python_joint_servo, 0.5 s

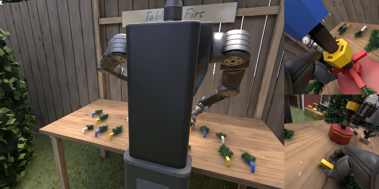R joints 54 14 -92 38 121 -70 -85, 445 -86 29, -37 -6 -92, -16 99 0, 17, tips 13 23 104, 20 53 105, 5 51 105, -8 34 56, -18 33 50. L joints 64 49 -97 94 110 -39 -61, 439 131 136, -5 -7 -100, -6 100 -6, 7, tips 13 -27 105, 21 -46 106, 5 -47 105, -8 -36 47, -18 -35 42. Torso joints 780. Base. Camera -555 -104 541, 90 33 -29, 34 -94 0
right.servo_j([0.937, 0.250, -1.612, 0.658, 2.105, -1.217, -1.483])
right.gripper.move(0.017)
right.move_thumb(0.013, 0.023, 0.104)
right.move_index(0.020, 0.053, 0.105)
right.move_middle(0.005, 0.051, 0.105)
right.move_ring(-0.008, 0.034, 0.056)
right.move_little(-0.018, 0.033, 0.050)
left.servo_j([1.113, 0.859, -1.696, 1.649, 1.923, -0.685, -1.068])
left.gripper.move(0.007)
left.move_thumb(0.013, -0.027, 0.105)
left.move_index(0.021, -0.046, 0.106)
left.move_middle(0.005, -0.047, 0.105)
left.move_ring(-0.008, -0.036, 0.047)
left.move_little(-0.018, -0.035, 0.042)
torso.move(0.780)
base.move(0.000, 0.000, 0.000)

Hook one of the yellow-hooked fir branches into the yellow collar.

right.servo_j([0.937, 0.248, -1.612, 0.655, 2.105, -1.218, -1.483])
right.gripper.move(0.010)
right.move_thumb(0.013, 0.025, 0.104)
right.move_index(0.020, 0.046, 0.105)
right.move_middle(0.005, 0.049, 0.105)
right.move_little(-0.017, 0.033, 0.050)
left.servo_j([1.100, 0.852, -1.694, 1.633, 1.924, -0.680, -1.081])
left.gripper.move(0.000)
left.move_thumb(0.015, -0.044, 0.099)
left.move_index(0.018, -0.036, 0.103)
left.move_middle(0.005, -0.041, 0.102)
left.move_ring(-0.009, -0.036, 0.047)
